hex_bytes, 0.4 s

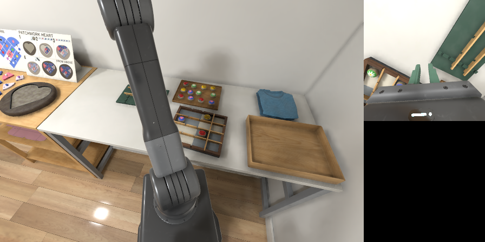R -142 605 630, 1 100 0, -35 1 94, 20. Base. Camera 1512, 0 77 64, 100 0 0

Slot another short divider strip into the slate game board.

A85C187FE80280DB2BD11800800800
